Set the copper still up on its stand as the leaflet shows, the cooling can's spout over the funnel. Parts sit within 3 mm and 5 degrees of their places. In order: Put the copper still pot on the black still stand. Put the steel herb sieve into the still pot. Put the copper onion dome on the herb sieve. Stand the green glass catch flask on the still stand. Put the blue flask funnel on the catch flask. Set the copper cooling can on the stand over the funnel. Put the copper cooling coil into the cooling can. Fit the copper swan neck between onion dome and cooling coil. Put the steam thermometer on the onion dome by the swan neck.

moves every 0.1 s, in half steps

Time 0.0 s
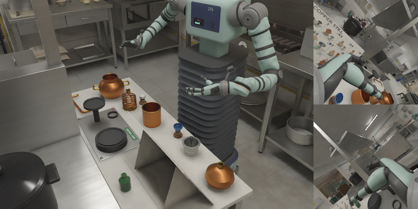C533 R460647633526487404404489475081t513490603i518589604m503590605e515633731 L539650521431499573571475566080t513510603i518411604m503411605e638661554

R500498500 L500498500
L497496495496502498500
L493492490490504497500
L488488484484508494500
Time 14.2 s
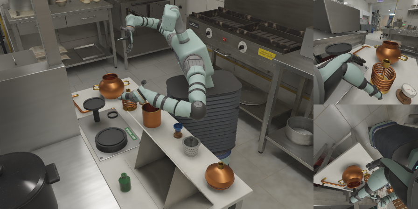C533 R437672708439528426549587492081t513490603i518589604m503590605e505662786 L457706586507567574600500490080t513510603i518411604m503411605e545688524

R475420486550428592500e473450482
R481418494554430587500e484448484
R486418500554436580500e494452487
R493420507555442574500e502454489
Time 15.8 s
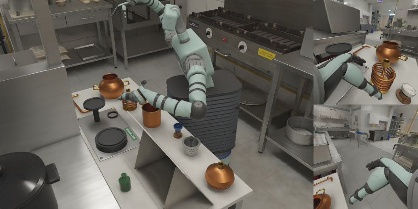C533 R435628720472576442410500544081t513490603i518589604m503590605e511636781 L457706586507567574600500490080t513510603i518411604m503411605e545688524

hold
hold
hold
hold
R504498502
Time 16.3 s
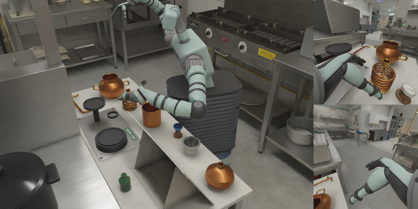C533 R435628720472576442410500544081t513490603i518589604m503590605e511636781 L457706586507567574600500490080t513510603i518411604m503411605e545688524

R505498504
hold
hold
hold
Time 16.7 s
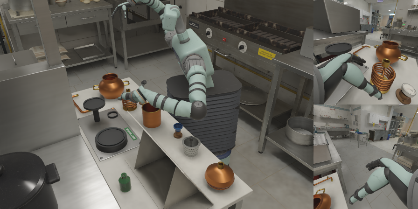C533 R435628721472576442410500544081t513490603i518589604m503590605e512636781 L457706586507567574600500490080t513510603i518411604m503411605e545688524

R507516485503506498500t500505501i500495501m500495500 L488490511496498498500t500495501i500505501m500505500
R510536469507512495500 L472482522493496497500t500490501i500510501m500511500
R511550456505516494500t500501500i500499500m500499500 L459478532490496497500t500489501i500512501m500512500
R513560445506520491500t500501500i500499500m500498500 L452476539488494496500t500487500i500512500m500512500
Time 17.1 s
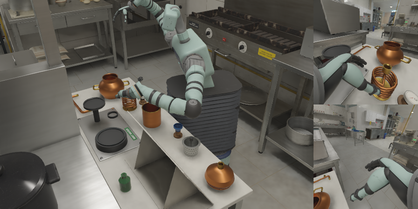C533 R436635715470579447414502551079t513494604i518585605m503586605e502641780 L451704590507570571600498492069t513502605i518421606m503420605e536685524

R517568434508524490500 L443480547485492496500t500489500i500511500m500512500
R518572429509526491500 L436486552484492494500t500489500i500511500m500512500
R520574427509526491500 L433490554483490493500t500487500i500511500m500512500e393506543
R520574427509526489500e425476435 L430492557481490494500t500499500i500502500m500502500
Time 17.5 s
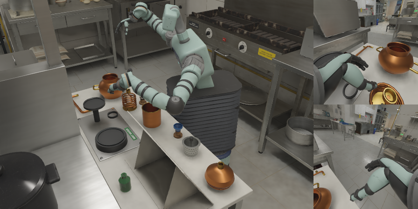C533 R439652699466584458426503567078t513494604i518584605m503584605e482643770 L437702601507578562600492499042t513489605i518434606m503434605e516683530

R518574429509526489500e433462422 L430494557482490495500t500490499i500506499m500503499
R518574429509526489500e437460410 L430496557482490495500t500500499i500503500m500502500
R518576429508524490500e443464401 L431496558480490497500t500496500i500505500m500505500
R517576430508524490500e446474396 L431498558479490495500t500497500i500503500m500504500
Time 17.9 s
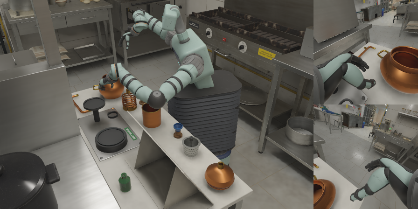C533 R442667685465589469439504579078t513494604i518584605m503584605e468634750 L423702612508584553599488506034t513484604i518438605m503436605e495681544

R518574431508526487500e451484385 L431498558481490494500t500491499i500506499
R518574429508526487500e458494381 L431498558482490495500t502477494i499515496m500507498
R518574429508526490500e465506380 L431496556482490495500t500499500i500501500m500501500
R518572431506526491500e474516386 L435496553482492495500t500505501i500496501
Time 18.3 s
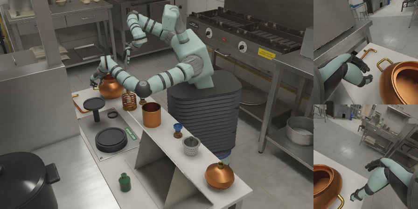C533 R446685670468593482457502590078t513494604i518584605m503584605e459631723 L407702624509591541598484514013t514471602i517448603m503442604e479676563

R515564438506522491500e483520399 L444496549484492499500
R514558446504518492500e490526416 L456500541487492499500
R510542459503514493500e497520436 L464498533489494498500
R509528471501510494500e501514453 L476498524492496499500
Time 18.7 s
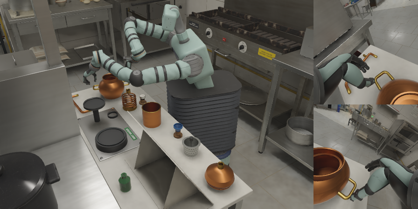C533 R449700656472596493474499596078t513494604i518584605m503584605e457635703 L394702634511595531596482522026t513480604i517441605m503440605e472670582

R506514484500506497500 L489498515
R503504493 L497498507
hold
hold
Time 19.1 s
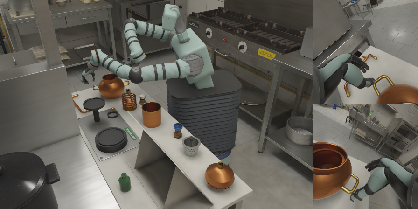C533 R449703654473596494476499597078t513494604i518584605m503584605e457636700 L392703635510595529596482523027t513480604i517441605m503440605e471669586

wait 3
R501496502 L504496502
R500496500
hold
hold
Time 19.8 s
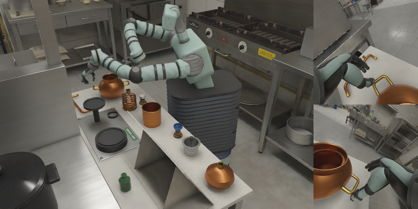C533 R449703654473596494476499597078t513494604i518584605m503584605e457636700 L392703636510595529596482523027t513480604i517441605m503440605e471669586

R497510500 L508510504
R493526497498498501500 L510526508500498500500
R489536495 L509536509
R489538495 L508540511
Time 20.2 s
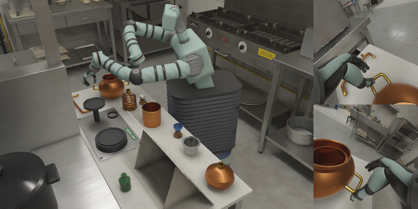C533 R447708653473596493475500597078t513494604i518584605m503584605e456640699 L393708637510595529595482524027t513480604i517441605m503440605e471673586

R490534497 L508536511
R492530499 L507530510
R494522499 L506522508
R499516498 L506514505
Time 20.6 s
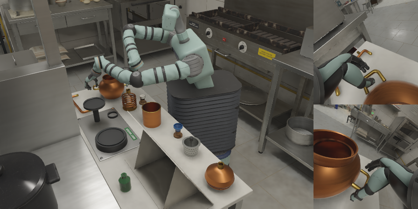C533 R445715653473596493475500597078t513494604i518584605m503584605e455645698 L394716639510595529595482524027t513480604i517441605m503440605e472677587

R500506500 L505506504
R500500500
hold
hold
R503496500t500504500i500497500m500497500 Lt500498500i500503500m500502500
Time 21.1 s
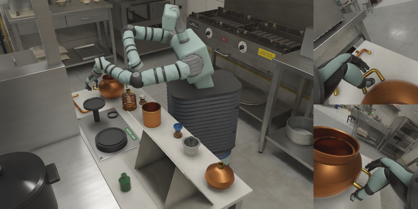C533 R445717653473596493475500597077t513494604i518584605m503584605e455646698 L394717640510595529595482524027t513480604i517441605m503440605e472677587

Rt500506500i500495500m500495500 Lt500496500i500505500m500504500
Rt500506500i500495500m500495500 Lm500504500
Rt500506500i500495500m500495500 Lt500496500i500505500m500504500
Rt500506500i500495500m500495500 Lt500497500i500505500m500504500
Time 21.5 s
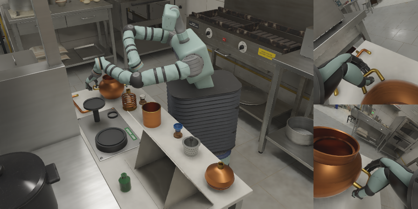C533 R445717653473596493475500597064t513501604i518577605m504578605e455646698 L394717640510595529595482524017t513476604i517447605m503445605e472677587

Rt500506500i500495500m500495500 Lt500497500i500505500m500504500
Rt500506500i500495500m500495500 Lt500497500i500505500m500504500
Rt500506500i500495500m500495500 Lt499497500i500505500m500505500
Rt499500500i501500500m500495500 Lt499497500i500503500m500505500
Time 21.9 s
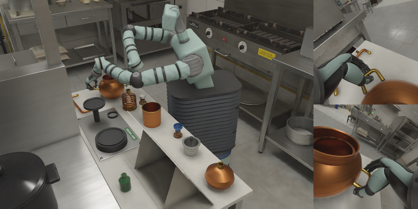C533 R445717653473596493475500597055t513506604i518574605m504573605e455646698 L394717639510595529595482524009t513473604i518451606m504450605e472677587

Rt500501500i500499500m499500500 Lt500497500i500500499m500505500
Rt500508500i500495500m500498500 Lt500496500i500500499m500505500
Rt501517499i499489500m500496499 Lt500496500m500500499
Rt501522498i499486499m501494499 Lt500498499i500503499m500501499
Rm500494499 Lt501492497i500508498m500504498
Ri500486499m500493499 Lt502485494i499513495m500507497
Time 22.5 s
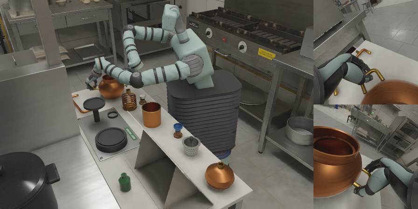C533 R445717652473596493475500597052t513507604i517573605m503572605e455646698 L394717640510595529595482524004t513470604i518452605m503453605e472677587

Lt502483493i499513495
R503494500t502521497i500486499 Lm501506497
R503482500 L504480499
R503468500500498500500 L504466499500498500500
R505452504500496500500 L508452497500496500500
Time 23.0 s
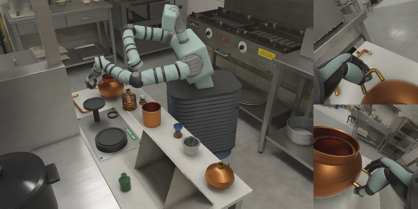C533 R444715652473596493475500597052t512508604i518573605m503572605e455643698 L394715639510595529595482524003t513469603i517453605m504454605e472676587

R507444507500494500500 L513440494500494500500
R511434512500488500500 L520432486500486500500
R516428516500480500500e510458532 L527430479500480500500
R515422518500474500500e515454543 L535422473500474500500e498484487
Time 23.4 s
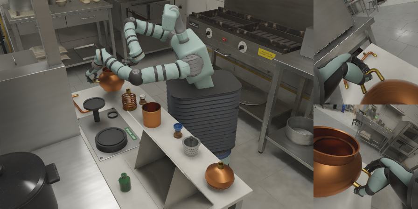C533 R446701655474596490465500594052t513508604i518573605m503572605e458634704 L397701637507595530592483534002t513468603i517453605m504454605e472670582

R515422521500470500500 L541420471499470498500e505454472
R515424521500472500500 L542424473499472498500e505436472
R513430518503474500500 L539430475499474498500e506450481
R510440515503478500500 L532438480499478498500e506460488
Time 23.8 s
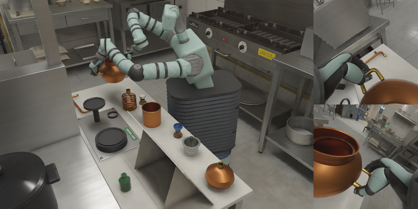C533 R449685659477596485446500584052t512508604i518573605m503572605e463623715 L405686631500595531583483553002t513468603i517453605m504454605e473660576

R508450511500482500500 L529448482499482498500e506464491
R506460508500486500500 L522458487499486498500e507472493
R506468505500490500500 L519466492500490500500
R505478504500494500500 L513478494500494500500
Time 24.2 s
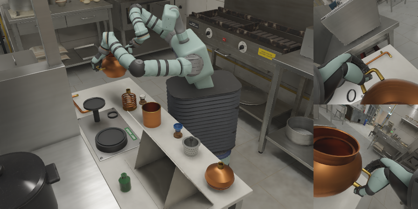C533 R450677661479596482437500577052t513508604i518573605m503572605e466618721 L409678628497595531577483562002t513468603i517453605m504454605e475653573

hold
L504494499
R503494500
hold
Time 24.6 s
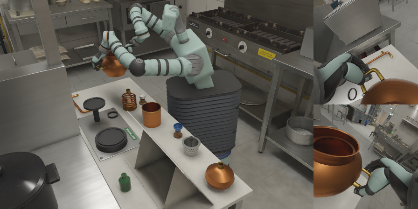C533 R450677661479596482436500577052t513508604i518573605m503572605e467618721 L410677627497595531576482563002t513468603i517453605m504454605e475652573

hold
hold
hold
B499503504
B497513516
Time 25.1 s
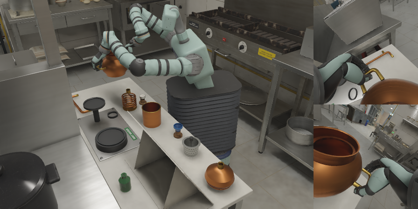C533 R450677660479596481435501576052t512508604i518573605m503572605e467618720 L410677626497595530575483564002t513468603i517453605m504454605e476652572

B493527533
B490539548
B487547558
L507492493 B486552564
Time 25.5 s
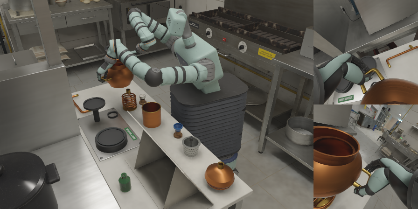C533 R460677623482596479424500565052t512508604i518573605m503572605e467617690 L426677583492595530565482574002t513468603i517453605m504454605e496652545

B486552564
B487548559
B489539549
B493527534
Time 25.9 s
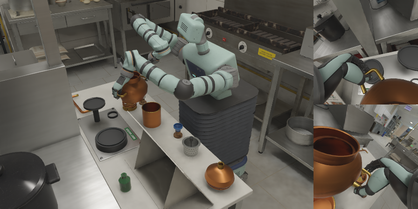C533 R478676587485596477414500552052t513508604i518573605m503572605e472618653 L451677542487595528551482584002t513468603i517453605m504454605e527652515

B497514517
hold
hold
hold
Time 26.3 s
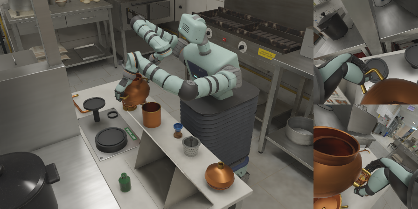C533 R478677585487596476414501550052t512508604i518573605m503572605e474618647 L452677540487595527550483585002t513468603i517453605m504454605e532652511

hold
hold
hold
hold
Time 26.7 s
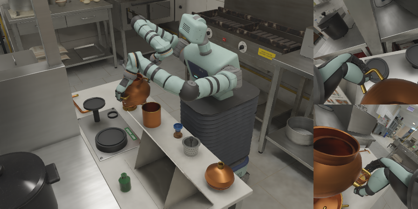C533 R479677584486596476414500550052t513508604i518573605m503572605e474618647 L453677539486595528550482585002t513468603i517453605m504454605e533652510

R493498500500496500500 L501498494500496500500
R485500493500490500500 L501500484500490500500
R478504486500486500500 L502504474500486500500
R473506482500484500500 L501506467500484500500
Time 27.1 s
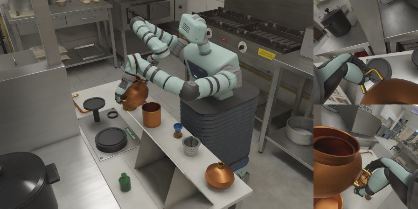C533 R475678583488596475410500545052t512508604i518573605m503572605e473619648 L452678536485595527544482588002t513468603i517453605m504454605e533652510

R465508478498480501500 L501510463500480500500
R458512476498476501500 L500512458500476500500
R450514471500474500500 L501514456498474501500
R445516468500472500500 L500514451498472501500
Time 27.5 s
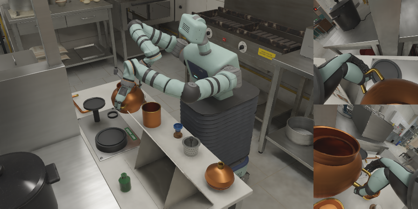C533 R464683576494596474403501526052t512508604i518573605m503572605e469625650 L451683525480595523526482595002t513468603i517453605m504454605e534653508

R445516463498470501500 L500516451500470500500
R444516461498468501500 L501518453500468500500
R441516461498468501500 L501518456499470498500
R441516458498468501500t503520497i499486499 L501516456499470498500
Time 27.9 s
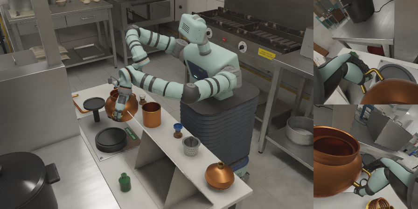C533 R451688566500596474400501502052t513508604i518573605m503572605e465632651 L450689514476595518503482598002t513468603i517453605m504454605e533655509

R442516455498468501500 L502516457498468501500
R441516454498470501500 L501518460498468501500
R442516453497470500500 L501516463500470500500t502486495i499513495
R445516453497470500500 L502516464500472500500
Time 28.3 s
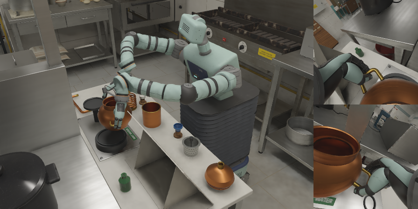C533 R439693557506596474402502481052t513507604i517573605m503572605e462641648 L449693506472595513482482597002t513468603i517452605m504454605e531656511

R450514457498472501500 L503514469498472501500
R455512461497476502500 L502512474498476501500
R464514466497480502500 L502514479500480500500
R474518474498484501500 L502520486500484500500
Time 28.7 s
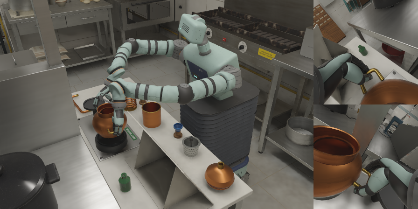C533 R428698547512596476408502461052t513508604i517573605m503572605e461649641 L448699498470595507463482591002t513468604i516454605m504455605e528658515

R485520486 L504522492498490501500
R497518495498498501500 L506518498
R502508499 L507506503
R503498500498500501500 L507498503500500500500
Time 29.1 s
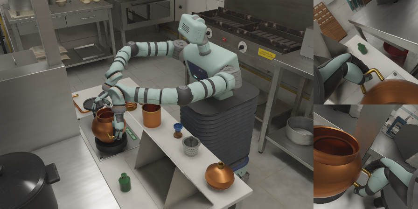C533 R426703545512596476409501459052t513507604i517573605m503572605e461653639 L448703497470595506460482590001t513468604i516454605m504455604e527661516

hold
hold
hold
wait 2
R507492503 L510490503
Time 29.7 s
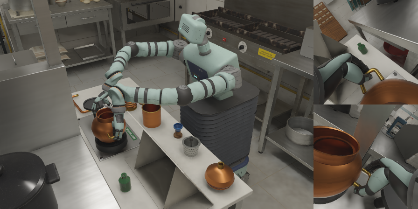C533 R426703545512596476409501459052t513508604i517573605m503572605e461653639 L448704497470595506460482590001t513468604i516454605m504455604e527661516

hold
hold
Lt502485494i501513494m499505498
hold
